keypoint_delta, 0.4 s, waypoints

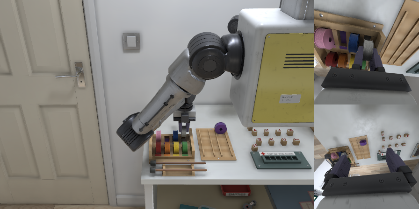R 337 496 1272, 0 100 0, 100 0 -1, 94. L 109 737 1107, 0 100 0, 100 0 -2, 20. Base. Camera 824, -1 49 87, 100 1 0

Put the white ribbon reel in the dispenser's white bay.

R500500500 L500526499516500499485501500 B500500500
